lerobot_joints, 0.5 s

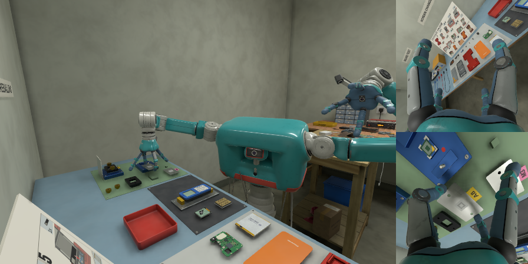R joints 87 82 -57 104 101 -100 -32, 476 -361 46, 2 -1 -100, 24 97 -1, 75, tips 0 -44 123, 89 0 115, 0 44 123, -90 0 114. L joints 23 93 64 132 -78 90 -53, 334 353 309, 89 -23 -38, -29 -95 -9, 126, tips 0 73 123, 73 0 123, 0 -73 123, -73 0 123. Torso joints 217. Base. Camera 1026 318 370, -79 -58 -20, -59 81 -2
{"right_j1.pos": 86.8, "right_j2.pos": 82.0, "right_j3.pos": -57.3, "right_j4.pos": 104.0, "right_j5.pos": 101.2, "right_j6.pos": -99.7, "right_j7.pos": -32.4, "right_grip.pos": 60, "right_thumb_x.pos": 0.0, "right_thumb_y.pos": -44.5, "right_thumb_z.pos": 123.4, "right_index_x.pos": 89.1, "right_index_y.pos": 0.0, "right_index_z.pos": 114.5, "right_middle_x.pos": 0.0, "right_middle_y.pos": 44.2, "right_middle_z.pos": 123.3, "right_ring_x.pos": -89.9, "right_ring_y.pos": 0.0, "right_ring_z.pos": 113.7, "left_j1.pos": 22.7, "left_j2.pos": 92.8, "left_j3.pos": 64.1, "left_j4.pos": 132.0, "left_j5.pos": -78.0, "left_j6.pos": 89.8, "left_j7.pos": -53.4, "left_grip.pos": 100, "left_thumb_x.pos": 0.0, "left_thumb_y.pos": 72.7, "left_thumb_z.pos": 123.1, "left_index_x.pos": 72.8, "left_index_y.pos": 0.0, "left_index_z.pos": 123.1, "left_middle_x.pos": 0.0, "left_middle_y.pos": -72.8, "left_middle_z.pos": 123.1, "left_ring_x.pos": -72.8, "left_ring_y.pos": 0.0, "left_ring_z.pos": 123.1, "t1.pos": 217.3, "forward.pos": 0.0, "left.pos": 0.0, "turn_left.pos": 0.0}

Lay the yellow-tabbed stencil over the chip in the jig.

{"right_j1.pos": 85.5, "right_j2.pos": 87.0, "right_j3.pos": -55.9, "right_j4.pos": 105.3, "right_j5.pos": 103.0, "right_j6.pos": -100.1, "right_j7.pos": -34.9, "right_grip.pos": 48, "right_thumb_x.pos": 0.0, "right_thumb_y.pos": -42.6, "right_thumb_z.pos": 123.2, "right_index_x.pos": 92.4, "right_index_y.pos": 0.0, "right_index_z.pos": 110.9, "right_middle_x.pos": 0.0, "right_middle_y.pos": 41.3, "right_middle_z.pos": 123.1, "right_ring_x.pos": -89.9, "right_ring_y.pos": 0.0, "right_ring_z.pos": 113.2, "left_j1.pos": 22.7, "left_j2.pos": 92.8, "left_j3.pos": 64.1, "left_j4.pos": 132.0, "left_j5.pos": -78.0, "left_j6.pos": 89.9, "left_j7.pos": -53.5, "left_grip.pos": 100, "left_thumb_x.pos": 0.0, "left_thumb_y.pos": 72.7, "left_thumb_z.pos": 123.1, "left_index_x.pos": 72.8, "left_index_y.pos": 0.0, "left_index_z.pos": 123.1, "left_middle_x.pos": 0.0, "left_middle_y.pos": -72.8, "left_middle_z.pos": 123.1, "left_ring_x.pos": -72.8, "left_ring_y.pos": 0.0, "left_ring_z.pos": 123.1, "t1.pos": 217.3, "forward.pos": 0.0, "left.pos": 0.0, "turn_left.pos": 0.0}
